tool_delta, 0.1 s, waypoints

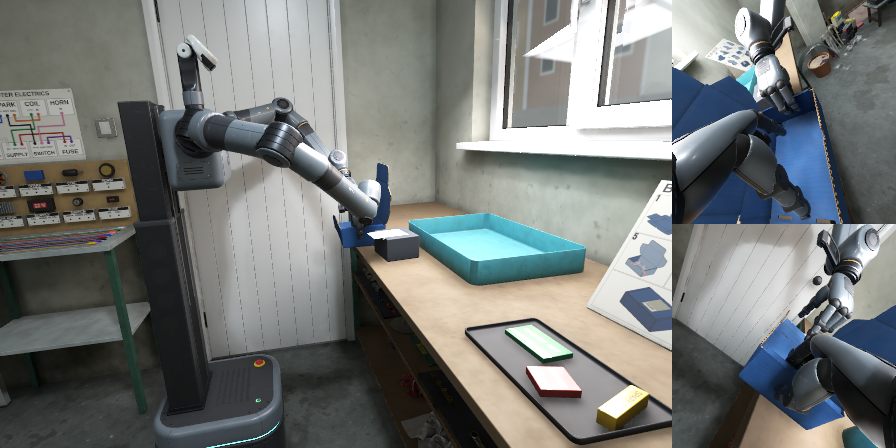R 61 346 1256, 1 98 21, -15 -21 97, 6, tips 18 38 122, 25 60 124, 6 59 123, -14 44 58. L 38 293 1409, 2 100 6, -50 -4 87, 66, tips 17 10 123, 29 -102 125, 6 -44 75, -13 -40 67. Base. Camera 1192, -1 23 97, 100 6 0

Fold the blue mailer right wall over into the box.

R500498504500501500494t501511497i500497499m500495498r500499499 L524519500488501440501t500501500i500500500m500500500r500500500 B500500500
